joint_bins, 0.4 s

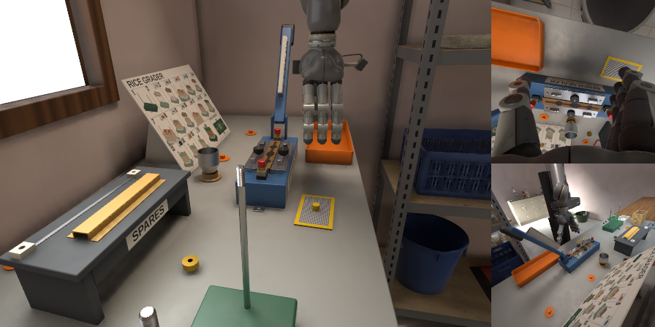R joints 52 29 7 118 -16 39 -141, 389 -339 150, 0 0 -100, 0 100 0, 152, tips 0 -92 176, 30 90 178, 0 90 178, -30 90 178. Torso joints 826. Base. Camera 482 397 356, 11 -91 -39, -99 -11 -4

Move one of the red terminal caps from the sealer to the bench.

129 126 129 128 128 131 127 255 128 128 128 128 128 128 128 128 128 128 128 128 99 128 128 128
